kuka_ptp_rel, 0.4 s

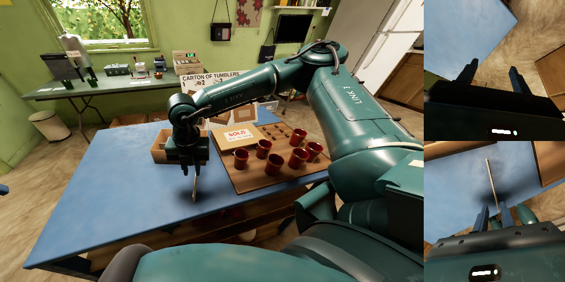R joints 110 35 -109 117 -79 76 106, 379 -108 118, 0 0 -100, -46 -89 0, 26. L joints 103 72 -88 114 -91 90 -123, 445 328 198, 27 0 -96, -24 97 -7, 68. Torso joints 336. Base. Head -27 40. Camera 105 -38 473, 68 -35 -65, -45 -89 0

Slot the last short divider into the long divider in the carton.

R: PTP_REL {A1 -2.90, A2 0.25, A3 -1.99, A4 0.72, A5 -4.19, A6 -2.79, A7 1.07}
